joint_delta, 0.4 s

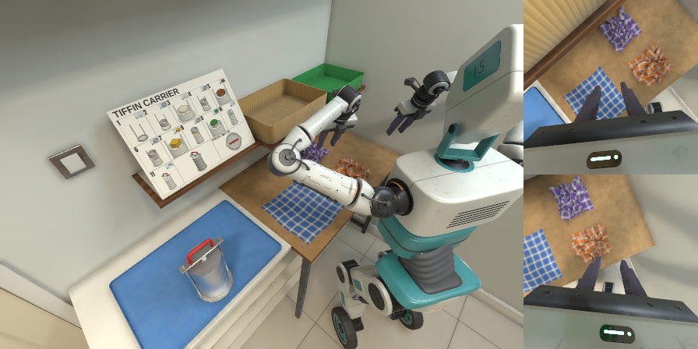R joints 148 26 -110 111 -58 77 76, 398 -78 299, 34 0 -94, 0 -100 0, 46. L joints 136 59 -97 121 -71 96 62, 396 243 299, 34 0 -94, 0 -100 0, 47. Torso joints 281. Base. Camera -334 659 900, 72 -13 -69, -23 -97 -5

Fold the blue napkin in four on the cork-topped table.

R501501500502500499501500 L500499500500500501501500 B519503634
